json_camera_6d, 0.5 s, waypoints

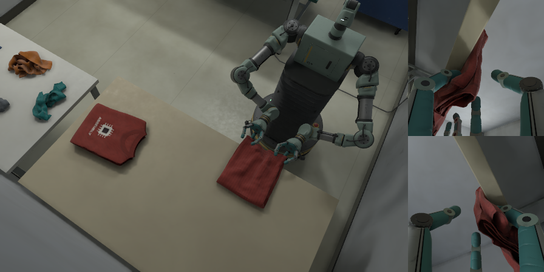R 238 28 1634, -62 70 -36, 67 71 22, 57, tips 0 -38 146, 32 18 146, -31 18 146. L 405 124 1591, -72 62 -32, 61 34 -72, 57, tips 0 38 146, 31 -18 146, -31 -18 146. Base. Camera 1506, 2 -44 -90
{"right": {"position": [0.238, 0.028, 1.634], "rotation": [-0.405, 0.106, 0.908, 0.675, 0.705, 0.218], "gripper": 0.057, "thumb": [0.000, -0.038, 0.146], "index": [0.032, 0.018, 0.146], "middle": [-0.031, 0.018, 0.146]}, "left": {"position": [0.405, 0.124, 1.591], "rotation": [0.335, 0.710, 0.619, 0.610, 0.338, -0.717], "gripper": 0.057, "thumb": [0.000, 0.038, 0.146], "index": [0.031, -0.018, 0.146], "middle": [-0.031, -0.018, 0.146]}, "base": [0.000, 0.000, 0.000]}

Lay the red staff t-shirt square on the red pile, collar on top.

{"right": {"position": [0.238, 0.031, 1.640], "rotation": [-0.404, 0.106, 0.908, 0.675, 0.705, 0.218], "gripper": 0.040, "thumb": [0.000, -0.031, 0.147], "index": [0.026, 0.015, 0.147], "middle": [-0.026, 0.015, 0.147]}, "left": {"position": [0.405, 0.126, 1.597], "rotation": [0.335, 0.710, 0.620, 0.610, 0.338, -0.717], "gripper": 0.042, "thumb": [0.000, 0.033, 0.147], "index": [0.028, -0.016, 0.146], "middle": [-0.027, -0.016, 0.146]}, "base": [0.000, 0.000, 0.000]}
